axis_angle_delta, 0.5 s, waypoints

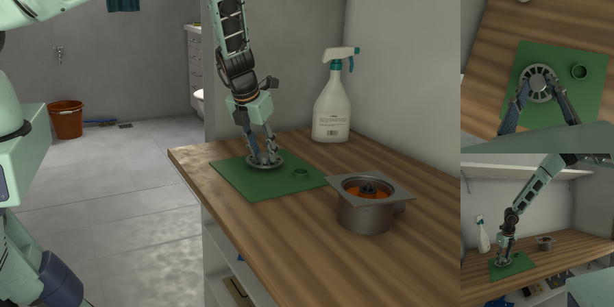R 577 303 48, 33 27 -90, 63 -77 0, 44. Camera 274 -663 449, 20 91 -37, 98 -22 -1

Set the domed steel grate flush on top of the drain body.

position: 4.4 -11.7 6.6; rotation: 0.01 0.00 -1.00 11.5; gripper: 3.5
